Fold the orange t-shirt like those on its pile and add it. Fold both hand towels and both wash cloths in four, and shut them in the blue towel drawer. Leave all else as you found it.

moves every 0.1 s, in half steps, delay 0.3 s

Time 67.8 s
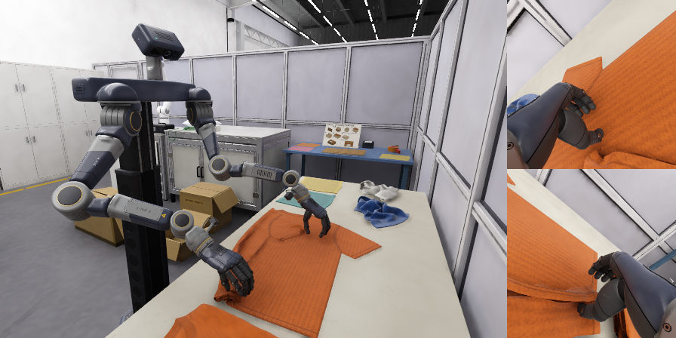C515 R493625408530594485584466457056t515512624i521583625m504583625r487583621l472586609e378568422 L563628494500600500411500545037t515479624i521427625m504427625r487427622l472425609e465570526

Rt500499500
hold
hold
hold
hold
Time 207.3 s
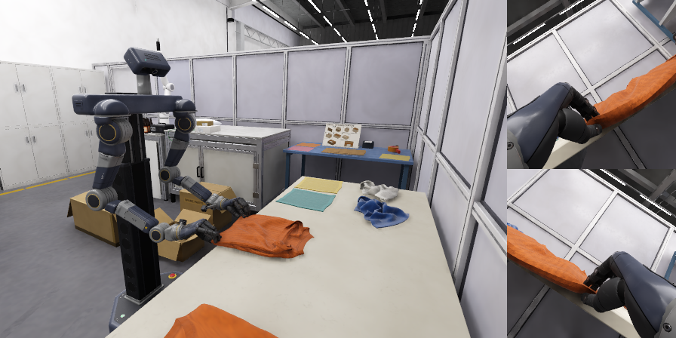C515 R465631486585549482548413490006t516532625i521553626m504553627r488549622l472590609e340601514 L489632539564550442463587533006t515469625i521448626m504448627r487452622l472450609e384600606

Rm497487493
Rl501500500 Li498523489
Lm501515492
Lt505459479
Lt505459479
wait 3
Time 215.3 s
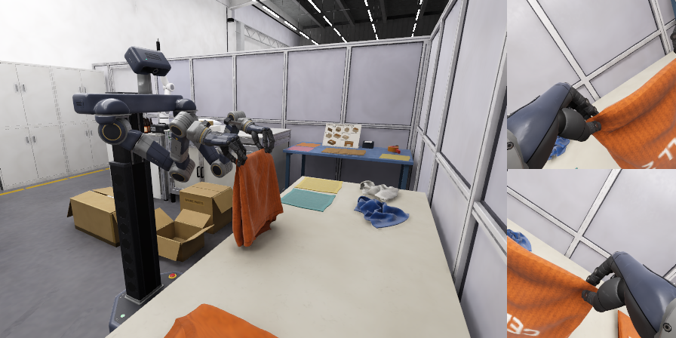C515 R490549474550587499583452472003t517535624i521552626m509552626r488548622l472588609e423571531 L514549527530586460428548550002t515466625i522448626m503449626r487452622l472451609e458584594

R497454499e503456496 L498454501500500500500e504456498
R498460501e500460500 L498460501e498462501
R496460502e502460499 L498460501e500460500
R496460502e501460497 L498458501e500460500
R498458501e501460497 L496458500e500460500
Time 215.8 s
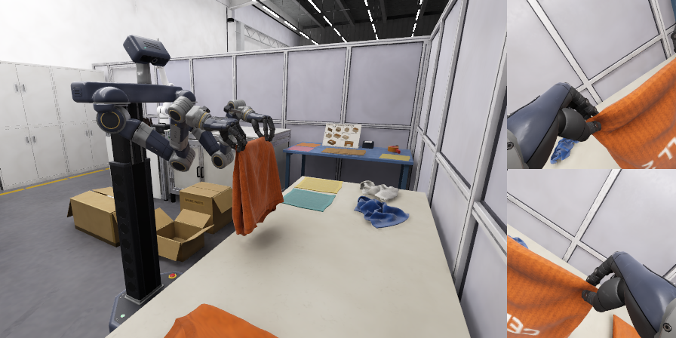C515 R490536474550587499583452472003t517535624i521552626m509552626r488548622l472588609e423558530 L514536527529587460428548551002t515466625i522448626m503449626r487452622l472451609e459572593

R497458499e501458497 L496458500e500460500
R496462500e500460500 L497462499e498462501
R496474500e494468501 L498474501e491468504
R498488501 L498488501
hold
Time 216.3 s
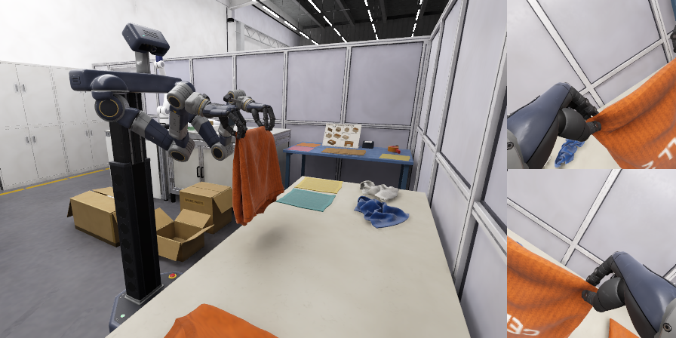C515 R490525474550587499583452472003t517535624i521552626m509552626r488548622l472588609e423548530 L514525527530587460428548551002t515466625i522448626m503449626r487452622l472451609e458561593

hold
hold
hold
hold
hold
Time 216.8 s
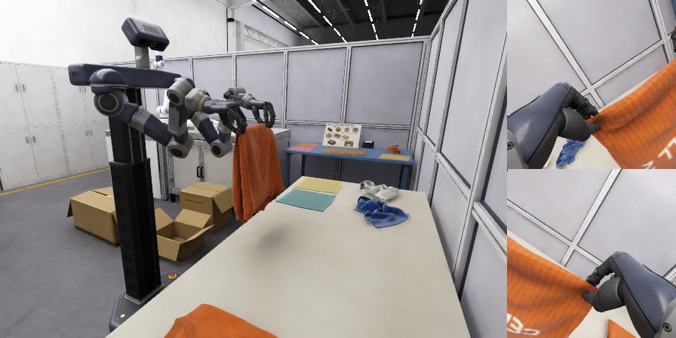C515 R490524474550587499583452472003t517535624i521552626m509552626r488548622l472588609e422546531 L514524527530587460428548551002t515466625i522448626m503449626r487452622l472451609e457559594

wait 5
B500499500
B500495500
R496498500 L496498500 B500488500
B501480500
B501473499
B501466499
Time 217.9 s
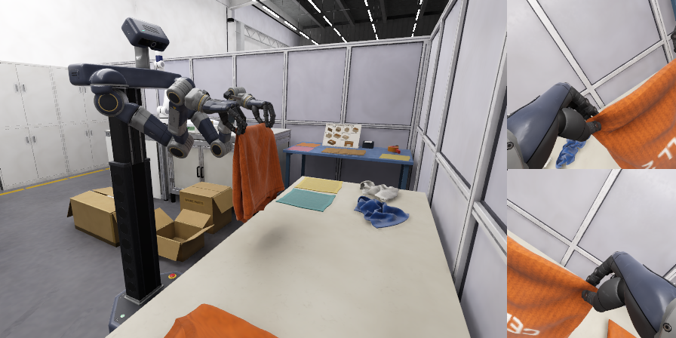C515 R490524474550587499583452472003t517535624i521552626m509552626r488548622l472588609e421546528 L514524526529587460428548550002t515466625i522448626m503449626r487452622l472451609e456559591

B501459499
B502453499
B502448499
B502443499
B502439499
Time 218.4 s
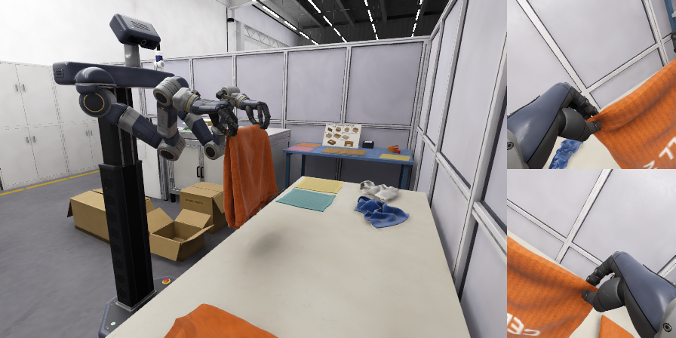C515 R482524456550587499583452472003t517535624i521552626m509552626r488548622l472588609e413546510 L506524509529587460428548551002t515466625i522448626m503449626r487452622l472451609e448559573

B502436499
B502433498
B502431498
B503431499
B503431499
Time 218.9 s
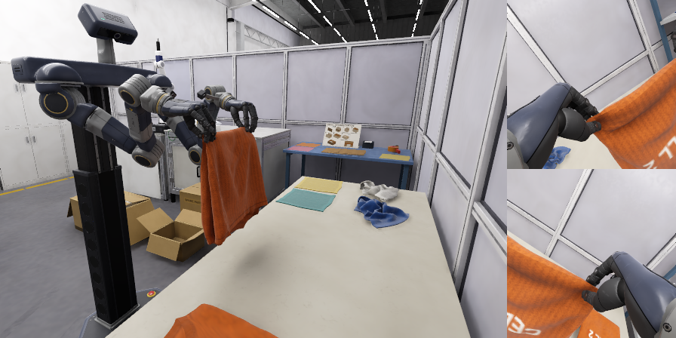C515 R468524426550587499583452472003t517535624i521552626m509552626r488548622l472588609e399546479 L492524478529587460429548551002t515466625i522448626m503449626r487452622l472451609e434559542

B502431498
B502432498
B502435499
B502439499
B502443499
